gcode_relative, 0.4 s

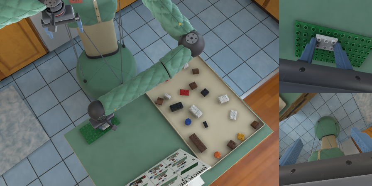R 490 -83 449, 0 0 -100, 0 -100 0, 110. L 762 -36 30, -1 0 -100, 39 -92 0, 41. Camera 1204 79 1335, -40 7 -91, 22 97 -3

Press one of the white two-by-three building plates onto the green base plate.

T2 G91 G1 X0.0 Y0.1 Z-4.7 A-0.5 B-0.1 C0.0 S30.5
